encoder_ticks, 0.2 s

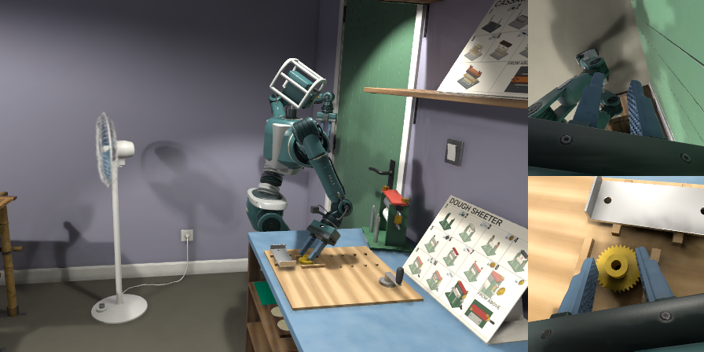R joints 44 122 -108 108 68 -67 -24, -70 -646 37, -65 -28 -70, -39 92 0, 41. L joints -1 116 22 115 -57 96 91, 329 357 319, -1 0 -100, 86 -52 -1, 27. Torso joints 365. Base. Camera -511 -1954 630, 20 95 -23, 98 -20 4
2548,3438,817,3274,2820,1290,1774,41,2039,3373,2300,3361,1400,3142,3089,27,365,0,0,2048

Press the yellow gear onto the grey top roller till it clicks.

2548,3436,812,3270,2818,1297,1774,41,2039,3373,2300,3361,1400,3142,3089,26,365,0,0,2048
